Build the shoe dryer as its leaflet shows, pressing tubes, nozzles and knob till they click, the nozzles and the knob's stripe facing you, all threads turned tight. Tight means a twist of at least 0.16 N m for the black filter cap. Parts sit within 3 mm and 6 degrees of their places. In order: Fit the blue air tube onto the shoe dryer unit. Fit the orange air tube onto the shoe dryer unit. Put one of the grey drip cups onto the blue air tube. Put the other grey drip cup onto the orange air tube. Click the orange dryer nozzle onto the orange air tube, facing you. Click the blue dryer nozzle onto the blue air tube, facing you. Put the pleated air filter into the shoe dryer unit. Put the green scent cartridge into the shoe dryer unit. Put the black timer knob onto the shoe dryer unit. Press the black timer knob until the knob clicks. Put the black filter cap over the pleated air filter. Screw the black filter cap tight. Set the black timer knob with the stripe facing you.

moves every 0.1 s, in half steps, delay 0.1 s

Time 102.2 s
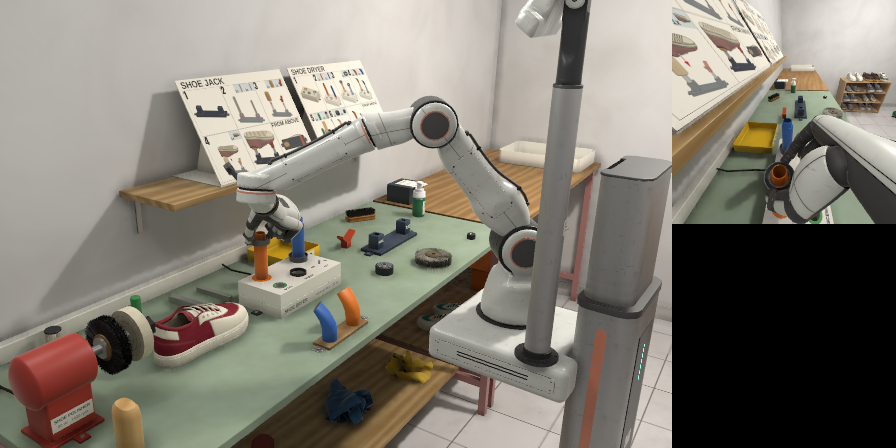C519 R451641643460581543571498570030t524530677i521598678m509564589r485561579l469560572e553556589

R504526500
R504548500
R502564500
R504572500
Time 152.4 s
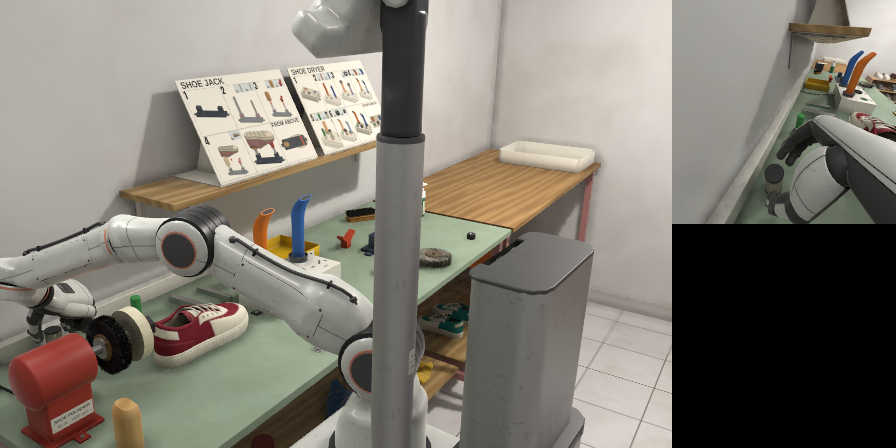C519 R339672573461587530558498582057t521527676i534605678m509605678r486557593l470555585e442589493

R496512506502500500500
R500506504
hold
hold
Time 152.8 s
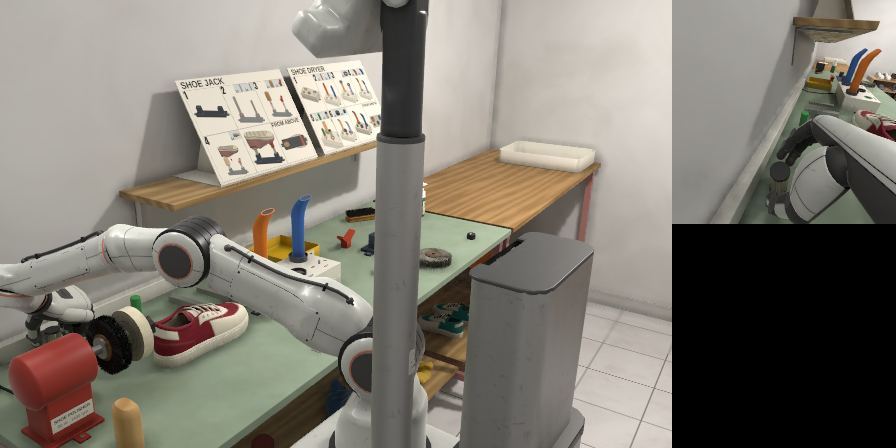C519 R337675575461587531558497582057t521527676i534605678m509605678r486557593l470555585e441594494

Rt500503500i500497500m500497500
Rt500505500i500495500m500495500
Ri500495500m500495500
Rt500504500i500495500m500495500
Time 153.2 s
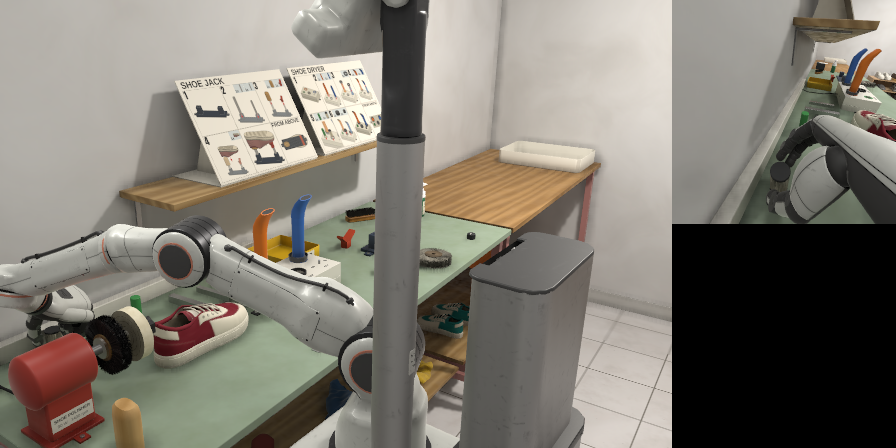C519 R337675575461587531558497582049t521531676i534602678m509602678r486557593l470555585e441593494

Rt500503500i500495500m500495500
Rt500503500i500495500m500495500
Rt500504500i500495500m500495500
Rt500504500i500495500m500495500
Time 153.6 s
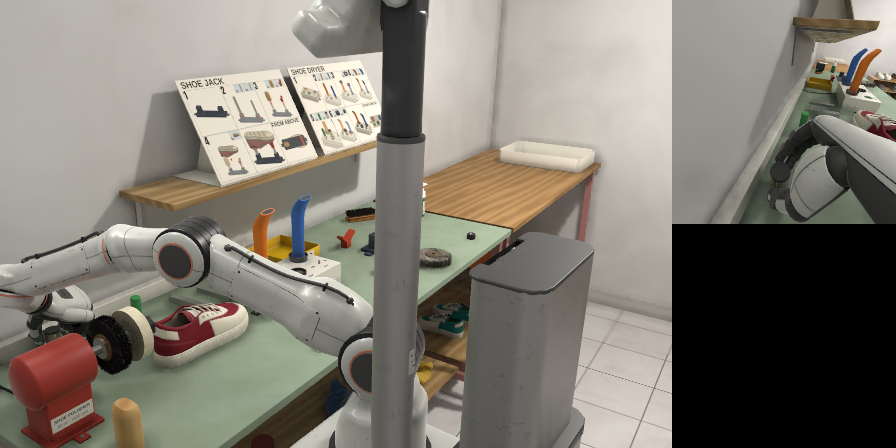C519 R337675575461587531558497582040t522535677i534596678m509595678r486557593l470555585e441593494

Rt500504500i500495500m500495500
Rt500504500i500495500m500494500
Rt500499500i500498500m500494500
Rt500506499i499498499m500497499r500500499l500500499
